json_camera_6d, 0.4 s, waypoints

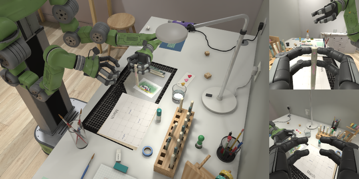R -66 -70 964, 90 20 38, 12 72 -68, 27, tips 18 -21 130, 18 21 131, -18 21 131, -18 -21 131. L 2 -94 1128, -40 70 -59, -91 -28 30, 9, tips 19 13 129, 18 -12 129, -18 -13 129, -18 12 129. Base. Camera 973, -4 -68 -73
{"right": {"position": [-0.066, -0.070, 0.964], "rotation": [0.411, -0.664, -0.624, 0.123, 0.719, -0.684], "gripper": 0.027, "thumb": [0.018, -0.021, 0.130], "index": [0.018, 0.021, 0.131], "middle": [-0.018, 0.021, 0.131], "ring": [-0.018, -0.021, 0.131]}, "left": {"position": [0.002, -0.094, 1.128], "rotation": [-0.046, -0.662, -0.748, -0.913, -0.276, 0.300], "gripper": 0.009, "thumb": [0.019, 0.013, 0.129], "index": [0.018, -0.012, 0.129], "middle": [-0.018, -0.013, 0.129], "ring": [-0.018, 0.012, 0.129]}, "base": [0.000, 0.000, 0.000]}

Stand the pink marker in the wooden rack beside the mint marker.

{"right": {"position": [-0.064, -0.067, 0.963], "rotation": [0.413, -0.662, -0.625, 0.123, 0.721, -0.682], "gripper": 0.026, "thumb": [0.018, -0.021, 0.130], "index": [0.018, 0.022, 0.131], "middle": [-0.018, 0.020, 0.130], "ring": [-0.018, -0.022, 0.131]}, "left": {"position": [0.004, -0.091, 1.127], "rotation": [-0.045, -0.662, -0.748, -0.913, -0.276, 0.299], "gripper": 0.000, "thumb": [0.018, 0.003, 0.122], "index": [0.018, 0.005, 0.119], "middle": [-0.018, 0.005, 0.118], "ring": [-0.018, -0.006, 0.119]}, "base": [0.026, -0.030, 0.000]}
